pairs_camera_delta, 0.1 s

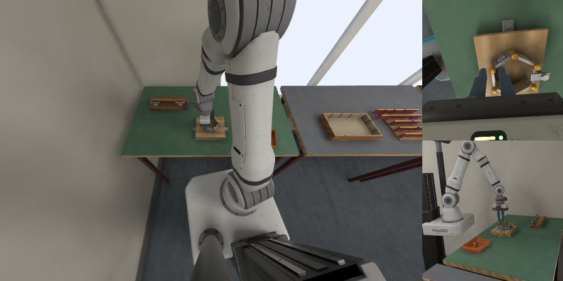R -29 -77 754, 0 49 87, 0 -87 49, 21. Base. Camera 706, 0 -50 -87

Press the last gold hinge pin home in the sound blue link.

position x=+0 y=+5 z=+9
